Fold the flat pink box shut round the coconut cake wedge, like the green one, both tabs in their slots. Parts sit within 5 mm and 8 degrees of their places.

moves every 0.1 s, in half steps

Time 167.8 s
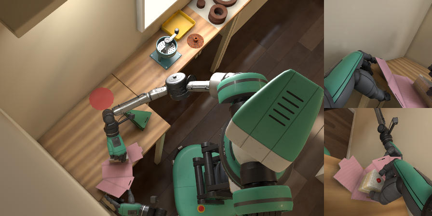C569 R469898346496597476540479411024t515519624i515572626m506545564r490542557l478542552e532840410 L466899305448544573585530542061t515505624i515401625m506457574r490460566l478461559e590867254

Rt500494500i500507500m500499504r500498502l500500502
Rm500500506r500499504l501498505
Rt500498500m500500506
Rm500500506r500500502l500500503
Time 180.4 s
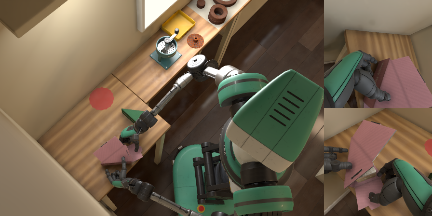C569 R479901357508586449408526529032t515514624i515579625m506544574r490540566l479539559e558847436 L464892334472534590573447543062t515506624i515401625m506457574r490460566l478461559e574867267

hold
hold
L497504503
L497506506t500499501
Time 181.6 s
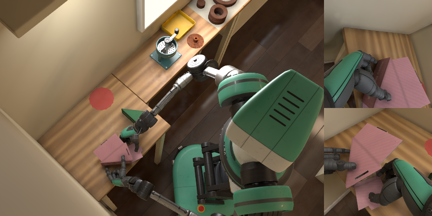C569 R479901357508586449408526529032t515514624i515579625m506544574r490540566l479539559e558847436 L463893336471534590573447543062t516506625i515401625m506457574r490460566l478461559e572866265

hold
hold
R501514501 L500504500t497498499
R501504501i499509500 L499506499
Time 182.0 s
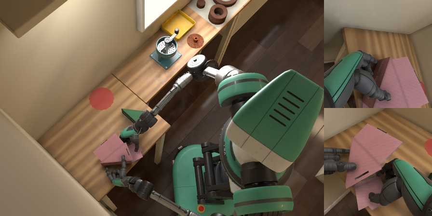C569 R479901357508586449408526529032t515514624i515579625m506544574r490540566l479539559e558847436 L464893336471534590573447543061t516505624i515401625m506457574r490460566l478461559e572866265

R503494503501498496500t500497500i499512500 L497504500
R511478517501492501500t500492500i499518499 Lt496499500
R525464531503484508500t500486500i500521497 L499500501499500501500
R544458535507482518500i501507499 Lt497498501
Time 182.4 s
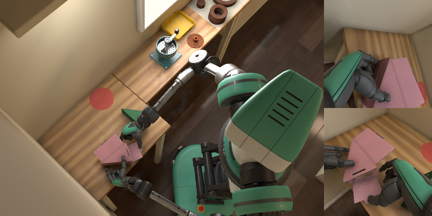C569 R482896361508587452405522523053t515504624i514600624m506544574r490540566l479539559e559844440 L463894336471534590573447543063t515507624i515401625m506457574r490460566l478461559e572866265

R555458527510484530500i501497501
R549468510511486548500i501493502 Lt497497501
R535480496513484566500i500495501
R528488489513484572500 L500502500t498497500
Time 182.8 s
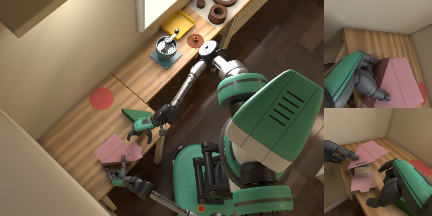C569 R490890363480589459402484512053t515500624i515594626m506544574r490540566l479539559e571839449 L463893336471534590573448543061t515505625i515401625m506457574r490460566l478461559e572866265

R524490487511486568500
R521492487511488565500
R520496486510490564500
R517498489511490562500 Lt498498501
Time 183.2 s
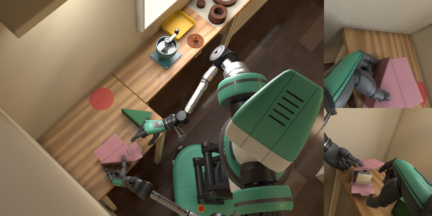C569 R493888361445575463419442501053t515500624i515593625m506544574r490540566l479539559e585845448 L463894336471534590573448543061t515505624i515401625m506457574r490460566l478461559e572866265

R516502490511490559500e540528477
R514516492510490555500e508518483
R510538490507490547500e492524477
R500544489504492533500
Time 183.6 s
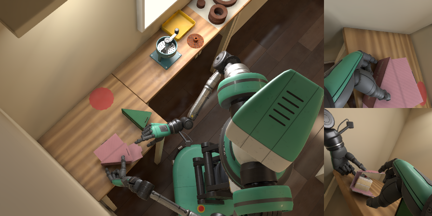C569 R495892359425554463444417491053t515500624i515593625m506544574r490540566l479539559e589850443 L463894336471534590573448543061t515505625i515401625m506457574r490460566l478461559e572866265

R486528486503496517500 Lt498498500
R472510486
R466502486
R466492492
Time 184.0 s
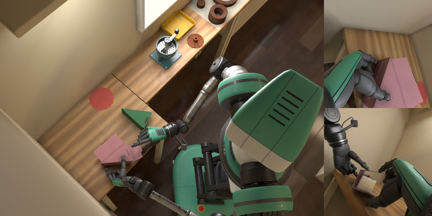C569 R489894356423551462449415490053t515500624i515593625m506544574r490540566l479539559e586855438 L463894336471534590573448543061t515505625i515401625m506457574r490460566l478461559e572866265

R470474499
R470464501
R467464499
R462472493
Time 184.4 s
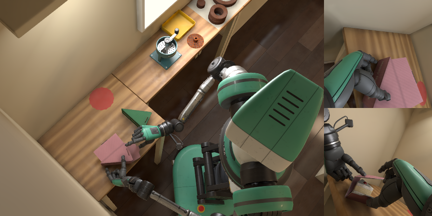C569 R483887356423551462448415490054t515500624i515593625m506544574r490540566l479539559e583855438 L463894336471534590573448543061t515505625i515401625m506457574r490460566l478461559e572866265

R458482486
R458488483 Lt497498500
R466492486t499501500
R477494492
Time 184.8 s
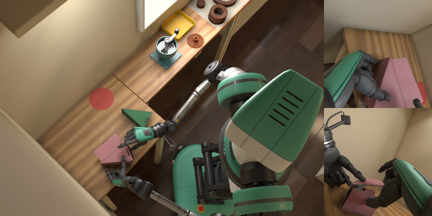C569 R475885353423551462448415490054t515500624i515593625m506544574r490540566l479539559e579857434 L463894336471534590573448543061t515506624i515401625m506457574r490460566l478461559e572866265

hold
hold
R500500500t499502501 Lt498498500
Rt500502501
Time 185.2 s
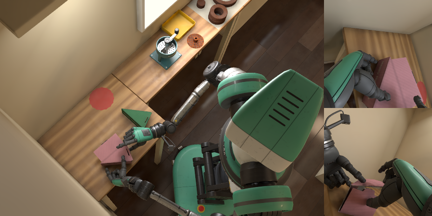C569 R474885353423551462448415491053t515500625i515593625m506544574r490540566l479539559e578857434 L463894336471534590573448543061t515505624i515401625m506457574r490460566l478461559e572866265

R499500499
R496500499
R494500497 L500502500
L500504500
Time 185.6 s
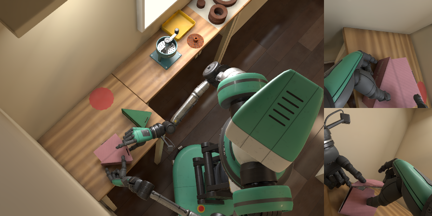C569 R474885353423551462448415491052t515501625i515593625m506544574r490540566l479539559e578858433 L463894336471534590573448543062t515506624i515401625m506457574r490460566l478461559e572866265

L501506501
Rt500500499
hold
Lt496497500
Rt500499500
hold
R499498501
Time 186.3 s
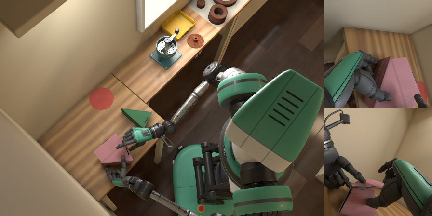C569 R474885353423551462448415490053t515500624i515593625m506544574r490540566l479539559e578858433 L463894336471534590573447543062t516506624i515401625m506457574r490460566l478461559e572866266

R497498500 L499504501t495497501
hold
R499500499
R499500499t500501500 L501502501
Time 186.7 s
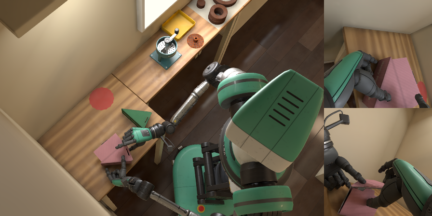C569 R473885352423551462448415490054t515500624i515593625m506544574r490540566l479539559e578858433 L463894336472534590573447543062t516506624i515401625m506457574r490460566l478461559e572866266

Lt494496500
R497500500 Lt494496500
R496500499 Lt494496500
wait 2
Rt501502501
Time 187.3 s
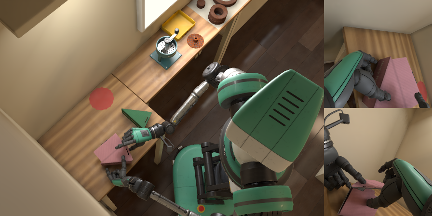C569 R473885352423551462448415490054t515499624i515593625m506544574r490540566l479539559e578858433 L463894336471534590573447543062t516506624i515401625m506457574r490460566l478461559e572866266

hold
Lt493496501
Rt501502500
R497500500 Lt493495500
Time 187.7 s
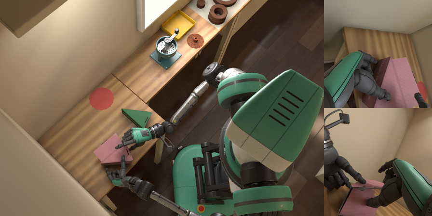C569 R473885352423551462448415490054t515500625i515593625m506544574r490540566l479539559e578858433 L463894336471534590573447543062t515506625i515401625m506457574r490460566l478461559e572866266

Rt501503500
R496498499
hold
R496498499
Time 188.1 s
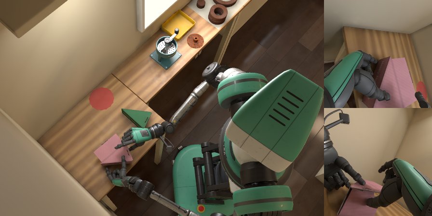C569 R473884352423551462448415490053t515500624i515593625m506544574r490540566l479539559e577858433 L463894336471534590573447543061t514505624i515401625m506457574r490460566l478461559e572866266

R496500499
hold
Lt495497500
hold
hold
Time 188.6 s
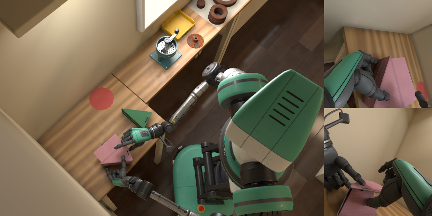C569 R472884352423551462448415490054t515500624i515593625m506544574r490540566l479539559e577858432 L463894336471534590573447543060t514504624i515401625m506457574r490460566l478461559e572866266

R500500500 L501502499492498500500t496498500
L503500497486496500500
R503500500 L503498497482494499500t496498500
L503498497482494499500
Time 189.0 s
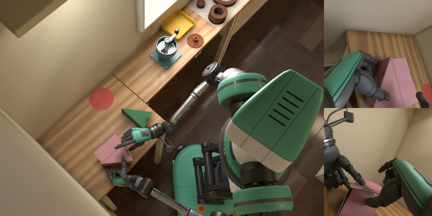C569 R473884352423551462448415490053t515501624i515593625m506544574r490540566l479539559e577858433 L464894335469542585571451550061t515505624i515401625m506457574r490460566l478461559e572867267

L503496497483494500500t495498500e496498501
L503498497484494501500
L501498496t496499500
L501500499494500500500
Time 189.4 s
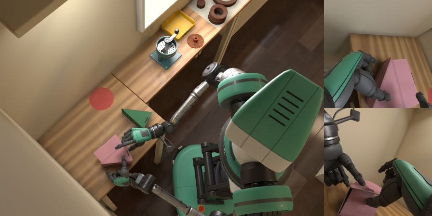C569 R473885352423551462448415490052t515501624i515593625m506544574r490540566l479539559e577858433 L464893334466549581570455556061t515505624i515401625m506457574r490460566l478461559e572866268

Rt500501500 L500502500
hold
R501498501t500503500i500498500
R513490513500496494500t500508500i500492500
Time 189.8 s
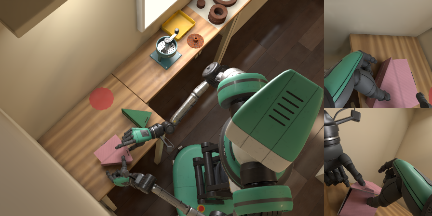C569 R473884352423551462448415490050t515503624i515592625m506544574r490540566l479539559e578858433 L464893334467549580570455556061t515505624i515401625m506457574r490460566l478461559e572866268

R520480525501490487500t500512500i500488500
R510470535501476473500t500511500i500489500
R492466537503466460500t500503500i501497500
R475470528504464459500t500513499i501488499m500500498r500500498l500501498 Lt497498500
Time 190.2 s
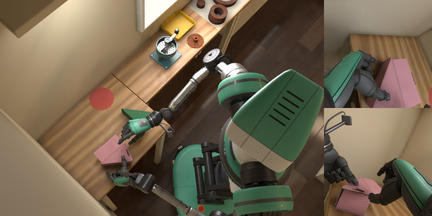C569 R475879359443566451434428479034t515513624i515581626m506544574r490540566l479539559e577848444 L464893334467549580570455556061t515505624i515401625m506457574r490460566l478461559e572866268

R467482516503468463500t500502500i500497500m500499500r500500501l500501500
R462492510501472467500t500501500i500497500m500500501r500500501l500500501
R449496503501476470500i500503500m500500501
R435498497501478473500
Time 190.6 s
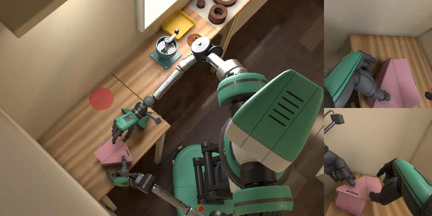C569 R467878360469577444425444464029t515516624i515577625m506543574r490540566l479539560e561832449 L464894334467549580570455556061t515505624i515401625m506457574r490460566l478461559e572866268

R424500492501480476500
R411504484503478475500e404472443
R405510482504478476500e405488425
R425520484504484482500e428504428 L501502499t497497501
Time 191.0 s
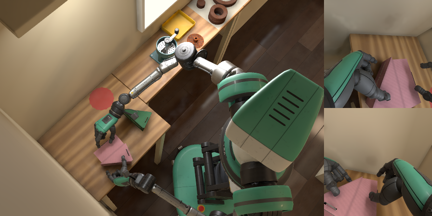C569 R450880356492581442423457452030t515516624i516578625m506544574r490540566l479539560e542826439 L464894334467549580570455556061t515505624i515401625m506457574r490460566l478461559e572866268

R456532490503492489500
R483534497 L501502499
R500532500
R510532501t499500500 L501502499
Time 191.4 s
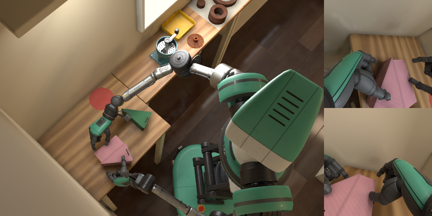C569 R447886356496582442423461450029t516517624i516578625m506544574r490540566l479539560e536829431 L464894334467549580570455556061t515505625i515401625m506457574r490460566l478461559e572866268

R513534499t499499500 L500502497e499496493
R514532494
R518530490t499497500 Lt496498500
R523526486t499496500
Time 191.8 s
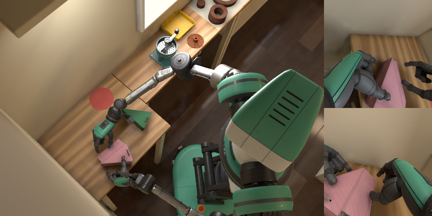C569 R450893354496582442423461450027t515519624i516578625m506544574r490540566l479539560e538832430 L464894334467550580570455556061t515505625i515401625m506457574r490460566l478461559e571866267

R524520484t499495500
R523514483 Lt497497500
R521510482t501495500
R518506482t502496501 Lt497498500
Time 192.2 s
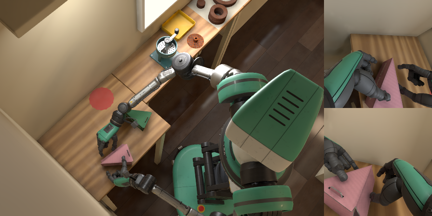C569 R454895351495582442423460450030t513516624i516578625m506544574r490540566l479539560e540834431 L464894334467550580570455556062t515506624i515401625m506457574r490460566l478461559e571866267

R516502484 Lt497498500
R508500492t503498501
Lt497497500
R501500499t504499500
Lt498496500
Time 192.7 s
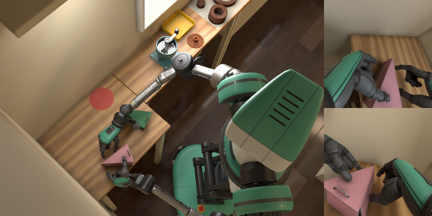C569 R456896350495582443423460450031t513514624i516578625m506544574r490540566l479539560e540834431 L464894334467550580570455556063t514507624i515401625m506457574r490460566l478461559e571866267

R499498501t505500500 L499502501
R492492514499506499500 Lt499496501
R484484527500512500500
R482472530500510500500 Lt499495501
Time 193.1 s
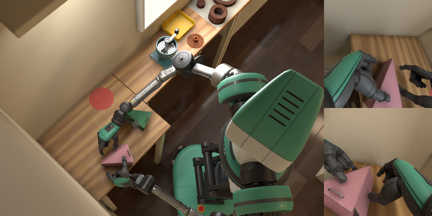C569 R454894353493582443421461454031t517514625i516578625m506544574r490540566l479539560e541833433 L464894334467549580570455556063t514507624i515401625m506457574r490460566l478461559e571866267

R489460528499504501500t502496500i499504500 L499500501
R514446534499502507500t501491500i499508500 Lt499495501
R542444540499506513500t498494500 L499500501t499495501
R558456533497512520500t497497500i500504500 L499498501t499494501
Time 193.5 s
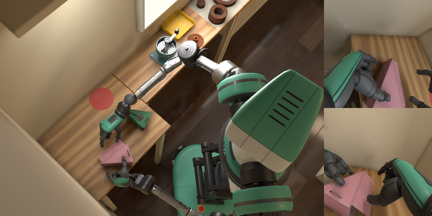C569 R458883360486580442422455457041t517508625i515585625m506544574r490540566l479539560e546827442 L464894334467549581570455556062t515506624i515401625m506457574r490460566l478461559e571866267

R564474518497518523500 L501496501
R564486510497522523500 L499494501
R558494504496524524500 L499492499496500499500t499496501
R551502500497524525500e596574497 L499488496490502499500
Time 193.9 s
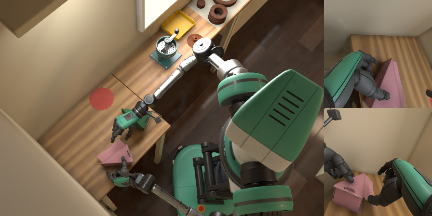C569 R470880362464575445425441470042t515508625i515585625m506544574r490540566l479539560e563834449 L464893334468551580570456557058t514502625i515401625m506457574r490460566l478461559e571866267

R549506499497526525500 L499486496487502499500t500499501
R542508492496526524500e593580466 L499488496484504499500t501503500
R533524484496528524500e593596435 L499494493480506497500t501504499
R517532477497526525500e582596415 L500502492479506496500
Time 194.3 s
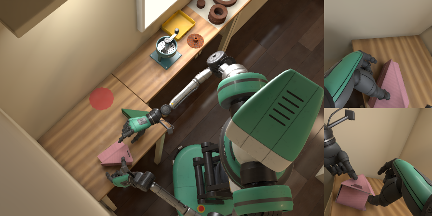C569 R477883360442566452432428484042t515508625i515585625m506544574r490540566l479539560e581850443 L464891332471561574571462560060t515504625i515401625m506457574r490460566l478461559e568864266

R503534477497522520500 L500510494
R490524476499514513500 L499514499496502499500
R477512480499508507500
R476504487
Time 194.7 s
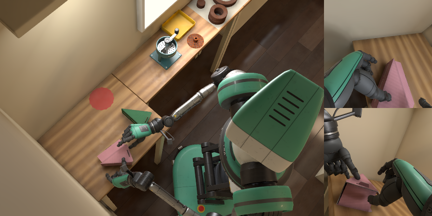C569 R474887356433560457437423491042t515508625i515585625m506544574r490540566l479539560e588861430 L464893331473564572571463560063t517507624i515401625m506457574r490460566l478461559e567864266

R486500494
R496500499 Lt497498501
L501504501
Lt497497501
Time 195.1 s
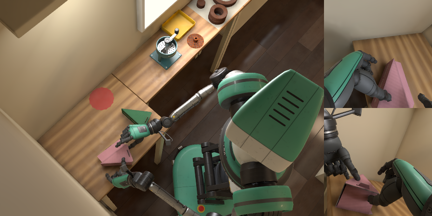C569 R473887355433560457437423491042t515508625i515585625m506544574r490540566l479539560e586862428 L464893331473564572571463560063t517507625i515401625m506457574r490460566l478461559e567864266

hold
R499498501 Lt496497500
R497492503 Lt496496500
R497488503500498500500 Lt495496500
R499486501
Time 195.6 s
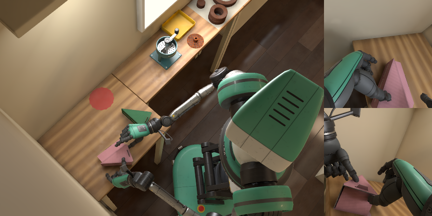C569 R472885356433560456437423490042t515508625i515585625m506544574r490540566l479539560e586862429 L464893332473564572571463560062t516506624i515401625m506457574r490460566l478461559e567864266

R497486500 Lt495496500
R500488500
R500488500t500502500
Lt494495501
